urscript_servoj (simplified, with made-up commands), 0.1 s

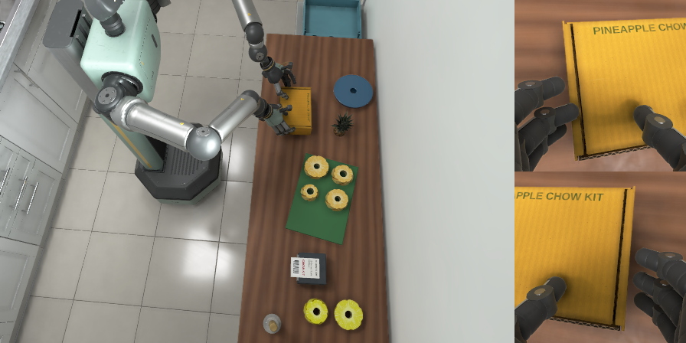R joints 101 30 -119 103 -43 -25 -122, 650 -87 76, 57 18 -80, 19 -98 -9, 61, tips 0 -41 145, 23 40 147, 0 38 147, -23 39 147. L joints 100 29 -116 102 -46 -26 -121, 651 75 82, 57 -17 -80, -19 -98 7, 49, tips 0 40 145, 23 -40 147, 0 -27 143, -23 -39 147. Torso joints 678. Base. Camera 575 -806 1333, -3 36 -93, 100 5 -1
right: servoj([1.7673, 0.5230, -2.0692, 1.7971, -0.7473, -0.4338, -2.1304])
right: rq_move(131)
right: set_thumb([0.000, -0.041, 0.145])
right: set_index([0.023, 0.040, 0.147])
right: set_middle([0.000, 0.038, 0.147])
right: set_ring([-0.023, 0.039, 0.147])
left: servoj([1.7501, 0.4996, -2.0202, 1.7847, -0.8037, -0.4457, -2.1167])
left: rq_move(156)
left: set_thumb([0.000, 0.040, 0.145])
left: set_index([0.023, -0.040, 0.147])
left: set_middle([0.000, -0.027, 0.143])
left: set_ring([-0.023, -0.039, 0.147])
set_torso([0.678])
set_base([0.000, 0.000, 0.0000])

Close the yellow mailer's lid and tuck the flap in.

right: servoj([1.7690, 0.5193, -2.0691, 1.7908, -0.7550, -0.4270, -2.1304])
right: rq_move(133)
right: set_thumb([0.000, -0.040, 0.146])
left: servoj([1.7372, 0.5016, -2.0251, 1.7703, -0.7921, -0.4319, -2.1264])
left: rq_move(109)
left: set_thumb([0.000, 0.041, 0.145])
left: set_index([0.023, -0.039, 0.147])
left: set_middle([0.000, -0.050, 0.147])
set_torso([0.677])
set_base([0.000, 0.000, 0.0005])
